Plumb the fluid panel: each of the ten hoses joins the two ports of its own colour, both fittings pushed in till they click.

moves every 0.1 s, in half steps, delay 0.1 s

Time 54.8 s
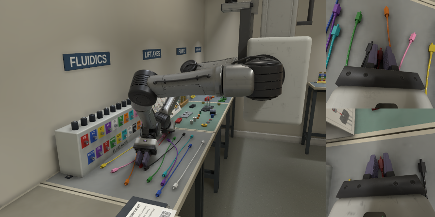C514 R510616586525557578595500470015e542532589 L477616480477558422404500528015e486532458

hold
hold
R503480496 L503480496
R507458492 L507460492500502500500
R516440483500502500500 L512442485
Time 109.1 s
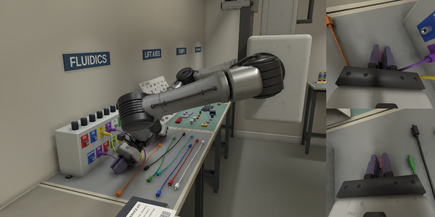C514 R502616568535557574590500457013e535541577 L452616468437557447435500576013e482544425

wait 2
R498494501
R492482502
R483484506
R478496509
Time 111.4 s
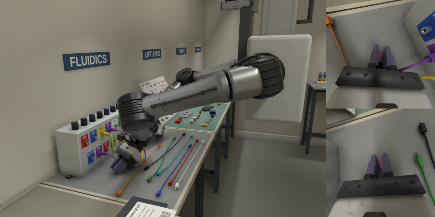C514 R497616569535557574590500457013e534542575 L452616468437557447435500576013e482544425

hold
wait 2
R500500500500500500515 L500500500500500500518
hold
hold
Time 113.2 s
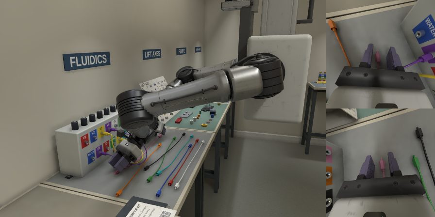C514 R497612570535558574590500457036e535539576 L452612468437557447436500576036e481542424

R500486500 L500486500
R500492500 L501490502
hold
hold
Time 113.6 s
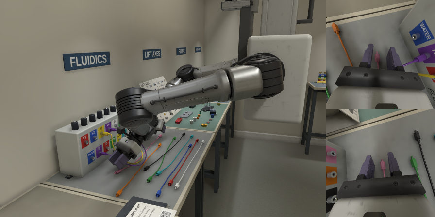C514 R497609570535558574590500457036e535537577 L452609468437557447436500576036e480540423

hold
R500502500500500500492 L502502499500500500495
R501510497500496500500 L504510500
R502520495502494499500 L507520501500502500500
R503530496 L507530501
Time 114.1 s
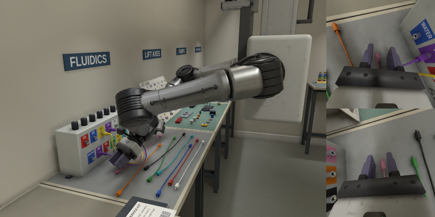C514 R497610569534558574591500459028e535538577 L452610468437557447436500576036e481541423

R500532500500498500500 L504532500
R500526500 L500528500
R500518500 L498518501
R499510498 L500510500
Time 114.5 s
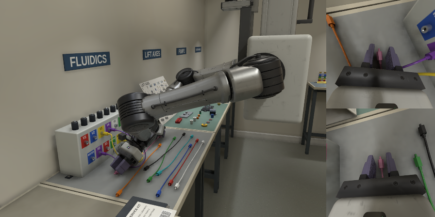C514 R498616569533557575592500460028e535542575 L453616468437557448436500577031e482544424

R498506501500500500472 L500506500500500500469
hold
hold
R500508500
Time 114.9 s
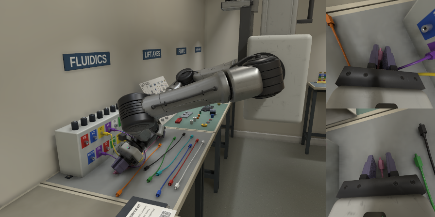C514 R498616569534556576591500460028e535542575 L453616469437557447436500577014e482545425

hold
hold
hold
hold
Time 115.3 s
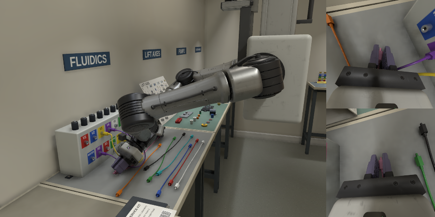C514 R497616569533556576592500460013e535542574 L453616469437557447436500577013e482545425

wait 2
L504494495
L507484492
L512484487
L516496483
L515510486
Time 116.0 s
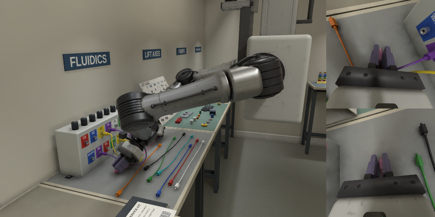C514 R497616569533557576592500460013e535542575 L454614468437557448436500577013e481543423

L510516488499500498510
L504512494499500498506
hold
hold
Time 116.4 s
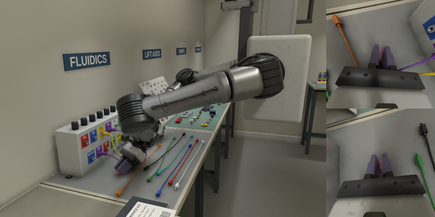C514 R497616569533557575592500460013e535542575 L456616466437558448436500577017e482545421

hold
L502502499
L501504497
L499506498
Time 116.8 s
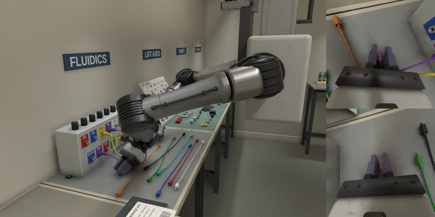C514 R497616569533557576592500460013e535542575 L456616466437558448436500577019e482545421

L498506496500500500490
L498506496500500500491
L502506495500500500493
L502506495500500500493
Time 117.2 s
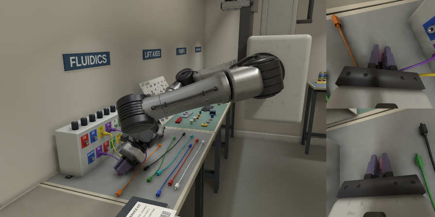C514 R497616569533557575592500460013e535542575 L456616466437558448436500577013e482545421

L502506495500500500493
hold
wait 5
R498494501
R493484504
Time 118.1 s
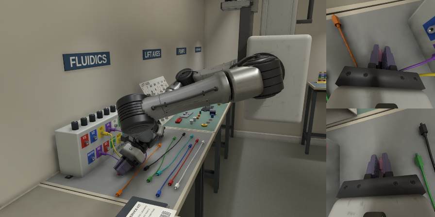C514 R497616569533557576592500460013e535542575 L456616466437557448436500577013e482545421

R483484506
R479496508
R483510506
R491516505500500500510
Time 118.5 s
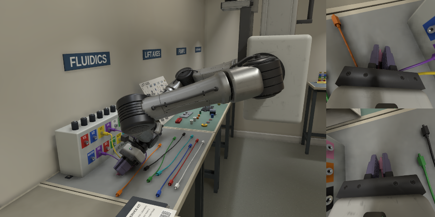C514 R494614570533557575591500460013e534541574 L456616466437558448436500577013e482545421

R498512501500500500506
hold
hold
R502502499
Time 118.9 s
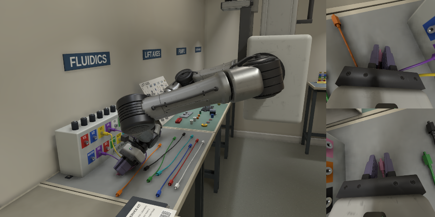C514 R493616571533557575591500459023e534543573 L456616466437557448436500577013e482545421

R501504497
hold
R500506496
R500506496500500500481
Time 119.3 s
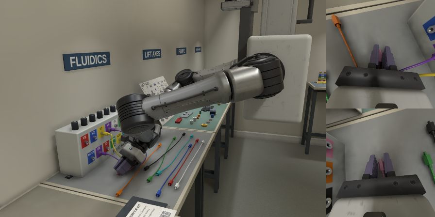C514 R493616571533557575591500459019e534543572 L456616466437557448436500577013e482545421

hold
hold
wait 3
R501502497500500500500 L501500497
hold
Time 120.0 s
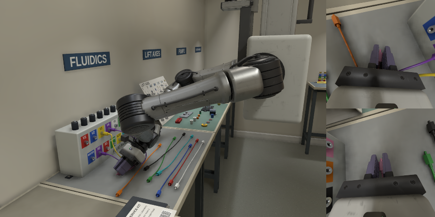C514 R493616571534556575591500459013e533543572 L456616466437557448436500577013e482545421

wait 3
R500500500
hold
hold
R500500500
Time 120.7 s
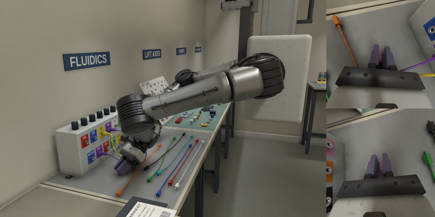C514 R493616571534556575591500459013e533543572 L456616465437558448436500577013e482545421

hold
R500500500500500500515 L500500500500500500518
hold
hold
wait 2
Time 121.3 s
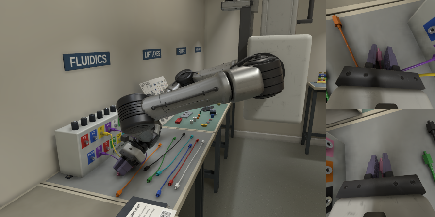C514 R493616571534556575591500459016e533543572 L456616465437558448436500577026e482545421

hold
R500498500 L500498500
R502494499 L500494500
R502486499498500501508 L499486498500500500505
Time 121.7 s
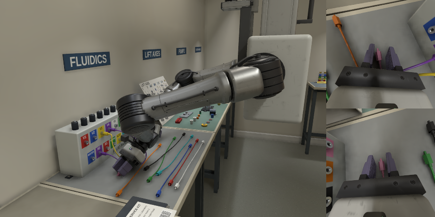C514 R493616571534556575591500459028e533543572 L456616465437558448436500577031e482545421

R500480500 L499480498
R500476500 L500476500
R499478498 L500476500
R500482500 L500482500
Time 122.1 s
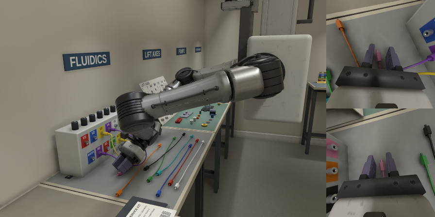C514 R493612570533557575591500459028e534540574 L456612465437558448436500577031e481543420

R500488500 L500488500
R500492500 L500492500
R500496500
hold
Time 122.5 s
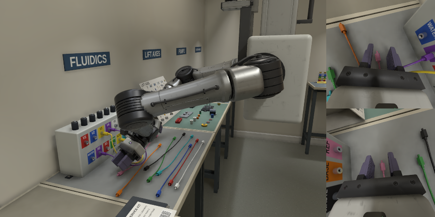C514 R493609570533557575591500459036e534539575 L456609465437558448436500577036e481541419

hold
R497510495500496500492 L502508499500492500495
R495520491500492500500 L501518497500486500500
R497530490 L501528497500488500500
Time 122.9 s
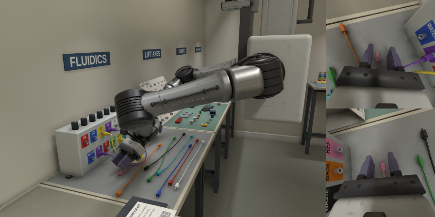C514 R493610570533557575592500460036e534539575 L456610465438558447435500576036e481541420

R500532496 L502532499500492500500
R499528498 L500530500
R500520500 L500522500
L500512500
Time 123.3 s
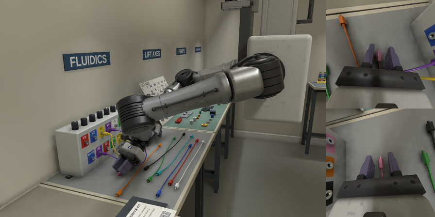C514 R492616569531557576593500463036e533543572 L456615465442558443430500571031e482546422

hold
R501508502498500501472 L500506500500500500469
hold
hold
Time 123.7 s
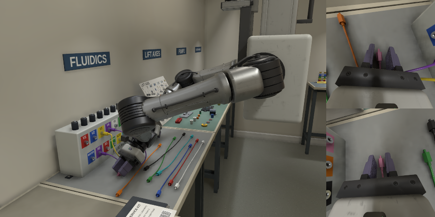C514 R492616569531557576593500463020e533543572 L456616465442557442430500571031e482546422

hold
hold
hold
hold
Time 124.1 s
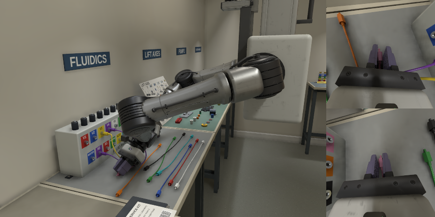C514 R492616569531557576593500462013e533543572 L456616465442557442430500571014e482546422

hold
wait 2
L503494496
L508484494
L514484488
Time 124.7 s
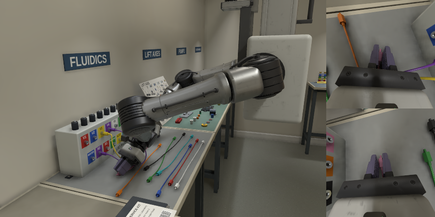C514 R492616569531557576593500462013e533543572 L456615465442557442430500571013e482546422

L517496485
L513510486
L508516489500500500510
L504512494500500500506
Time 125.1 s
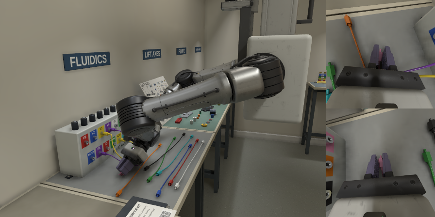C514 R492616569531557576593500463013e533543572 L459615463442558443430500571013e482546419

hold
L500502496497500499500
hold
hold
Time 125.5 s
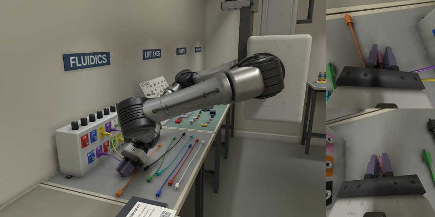C514 R492616569531557576593500463013e533543572 L459616462442558442430500571019e482547419

L503504501
L503506501
L504506503
hold
L504506503500500500491
L504508503502500499491
L504508503502502499491
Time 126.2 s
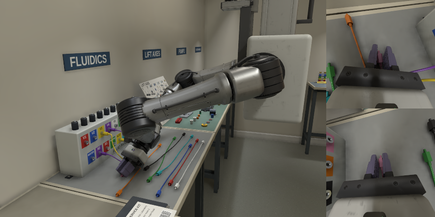C514 R492616569531557576593500462013e533543572 L459616462442557442429500571019e482547420

hold
L503508501501500497492
L501508502501500497493
L501508502502500499493
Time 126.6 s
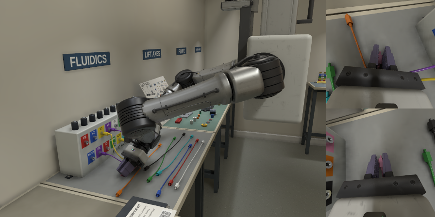C514 R492616569531557576593500462013e533543572 L460616462442557442430500571014e482547420

L503508501502500499493
hold
hold
R506494499
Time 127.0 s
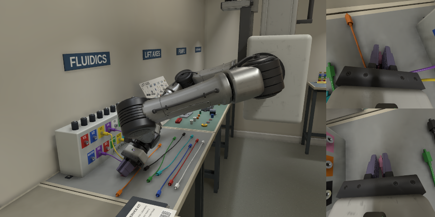C514 R492616569531557576593500462013e533543572 L460616462442557442429500571013e482547420

R509484495500498500500
R516484492 L503506501500502500500
R520496490
R519510493
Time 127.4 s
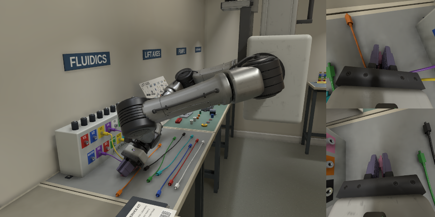C514 R494614567530557576593500463013e534542573 L460616462442557442430500571013e482547420

R511516495500502500510
R505512497500500500506
R502504499500500500500
hold
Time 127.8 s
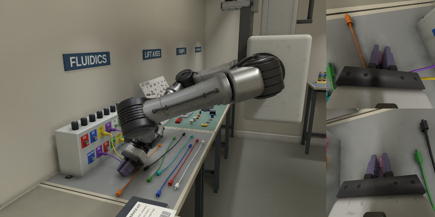C514 R496616566530557576593500463014e534543574 L460616462441557442430500571013e482547420

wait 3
R503502501
R502504504
R503506505
Re496496497
R504508507500500500481
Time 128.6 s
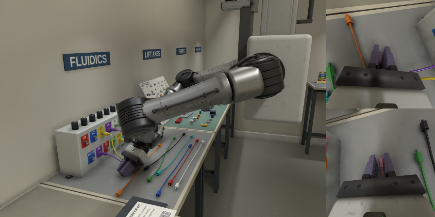C514 R496616566530557576593500463020e534543574 L460616462441557442430500571013e482547420

hold
hold
hold
hold
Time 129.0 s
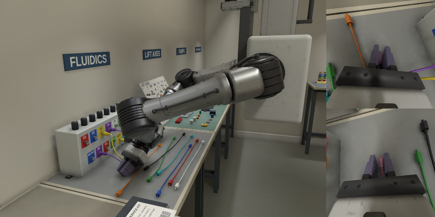C514 R496616567530557576593500463015e534542573 L460616462441557442430500571013e482547420

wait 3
R504504503 L500504500502500499510
R504502500 L500500500502498499506
L504500503502488499500e500498509
R503502501 L507500505500478500500
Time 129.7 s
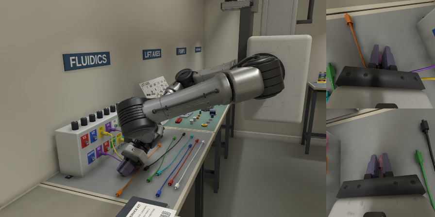C514 R496616567530557576593500463013e534542573 L460616462442557442429500571013e482547419

L510500506500472500500e501502529
L510502506500472500500e499496530
L507502505500482500500e498490526
Le497488517
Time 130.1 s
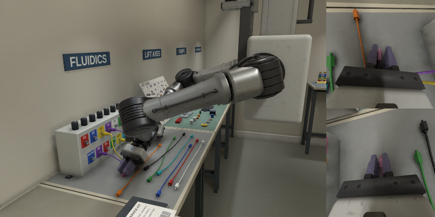C514 R496616567530557576593500463013e534542573 L461616463453557433418500558019e482547424

hold
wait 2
L502502499500500500481
hold
hold
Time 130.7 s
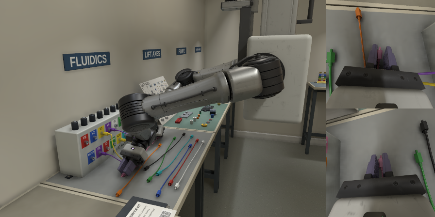C514 R496616567530557576593500463013e534542573 L461616463455557432417500555019e482545426

hold
hold
hold
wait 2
R522484491500496500500 L521484492502504499500e493474495
